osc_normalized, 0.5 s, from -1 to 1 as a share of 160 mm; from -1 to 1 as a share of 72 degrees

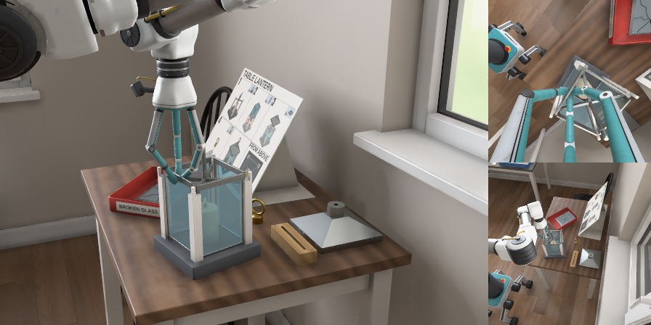R 351 -485 184, 0 0 -100, 29 -96 0, 0, tips 0 -9 198, 4 3 199, -4 3 198. Base. Camera -696 -254 605, 89 -31 -35, -33 -94 -1

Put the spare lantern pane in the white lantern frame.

[0.002, -0.001, -0.019, 0.000, 0.000, 0.000, 1.00, 0.000, -0.084, 0.031, 0.089, 0.059, 0.046, -0.095, 0.059, 0.052, 0.000, 0.000, 0.000]
